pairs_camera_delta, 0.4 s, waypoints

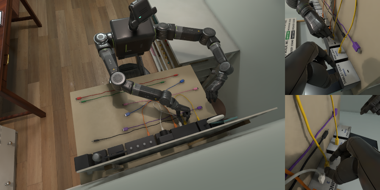R 277 167 995, 23 94 25, 94 -29 21, 7, tips 18 32 123, 15 64 125, 6 45 63, -10 43 56, -22 41 51. L 464 39 1005, 19 95 26, 95 -24 18, 5, tips 15 -33 124, 16 -61 126, 6 -44 74, -10 -40 66, -21 -39 60. Base. Camera 997, 6 -43 -90

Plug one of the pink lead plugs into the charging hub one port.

R: position x=-29 y=-30 z=-20 rotation rx=+0.3 ry=+3.0 rz=+5.8 grip=+2 thumb thumb_x=-3 thumb_y=-3 thumb_z=+1 index index_x=+0 index_y=+0 index_z=+0 middle middle_x=+0 middle_y=-2 middle_z=+7 ring ring_x=+0 ring_y=-2 ring_z=+8 little little_x=+1 little_y=-2 little_z=+6 | L: position x=+0 y=+0 z=+1 rotation rx=+0.0 ry=+0.3 rz=+0.4 grip=-1 thumb thumb_x=+0 thumb_y=+0 thumb_z=+0 index index_x=+0 index_y=+0 index_z=+0 middle middle_x=+0 middle_y=+0 middle_z=+0 ring ring_x=+0 ring_y=+0 ring_z=+0 little little_x=-1 little_y=+0 little_z=+0 | base forward=+0 left=+0 turn_left=+0.0
